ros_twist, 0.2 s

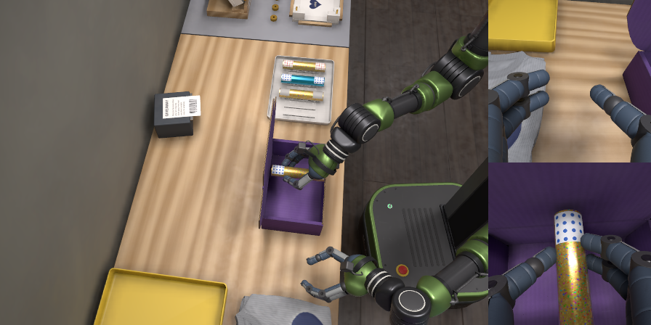R 617 44 127, 65 -17 -74, -17 -98 8, 22, tips 0 -20 145, 12 19 146, -12 20 147. L 585 321 141, 84 -20 -50, -23 -97 0, 40, tips 0 29 146, 12 -28 147, -12 -28 147. Base. Camera 717 606 1186, 1 -49 -87, -100 2 -3

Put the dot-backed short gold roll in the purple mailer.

right_twist: {linear: {x: 0.029, y: 0.116, z: -0.123}, angular: {x: 0.03, y: 0.00, z: -0.02}}
right_gripper: {position: 0.007}
right_thumb: {thumb_x: 0.000, thumb_y: 0.000, thumb_z: 0.000}
right_index: {index_x: 0.000, index_y: 0.000, index_z: 0.000}
right_middle: {middle_x: 0.000, middle_y: 0.000, middle_z: 0.000}
left_twist: {linear: {x: 0.000, y: 0.002, z: -0.001}, angular: {x: 0.00, y: 0.00, z: 0.00}}
left_gripper: {position: 0.040}
left_thumb: {thumb_x: 0.000, thumb_y: 0.000, thumb_z: 0.000}
left_index: {index_x: 0.000, index_y: 0.000, index_z: 0.000}
left_middle: {middle_x: 0.000, middle_y: 0.000, middle_z: 0.000}
cmd_vel: {linear: {x: 0.000, y: 0.000}, angular: {z: 0.00}}
